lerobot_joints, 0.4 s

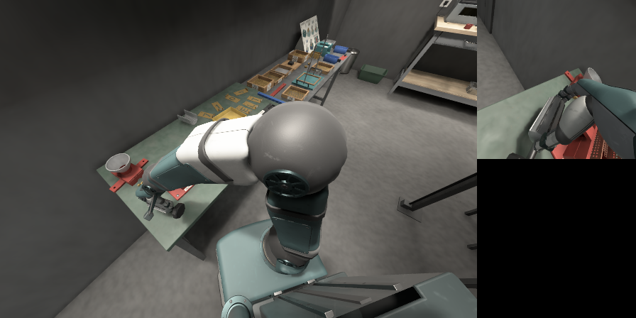R joints -55 8 127 13 -2, 313 384 80, -3 -7 -100, 55 83 -8, 88, tips 15 -4 124, 21 99 125, 4 100 125. Torso joints 504. Base. Camera 12 154 648, 59 -16 -79, -25 -97 0
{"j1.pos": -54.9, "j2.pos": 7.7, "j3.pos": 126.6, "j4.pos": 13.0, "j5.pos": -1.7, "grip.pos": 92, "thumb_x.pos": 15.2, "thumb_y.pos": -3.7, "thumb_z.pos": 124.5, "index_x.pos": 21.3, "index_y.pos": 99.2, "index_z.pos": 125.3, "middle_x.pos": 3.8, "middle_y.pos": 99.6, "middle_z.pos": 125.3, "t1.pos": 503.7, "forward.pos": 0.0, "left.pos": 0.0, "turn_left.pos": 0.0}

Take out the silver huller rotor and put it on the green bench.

{"j1.pos": -55.3, "j2.pos": 12.1, "j3.pos": 128.6, "j4.pos": 6.7, "j5.pos": -1.8, "grip.pos": 76, "thumb_x.pos": 18.7, "thumb_y.pos": 56.9, "thumb_z.pos": 113.3, "index_x.pos": 19.7, "index_y.pos": 58.4, "index_z.pos": 123.4, "middle_x.pos": 4.8, "middle_y.pos": 77.8, "middle_z.pos": 124.2, "t1.pos": 503.9, "forward.pos": -0.1, "left.pos": 0.0, "turn_left.pos": 0.0}
